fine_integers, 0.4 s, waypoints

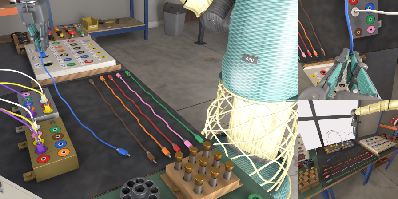R 741 -554 220, -8 -7 -99, 63 -77 0, 8. Base. Camera 1183 324 531, -66 -56 -51, -65 76 0
74056,-55437,21998,29201,10442,-1526,798,0,0,0

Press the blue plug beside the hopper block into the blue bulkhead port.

76772,-54892,21972,30459,9397,4196,0,4,0,3
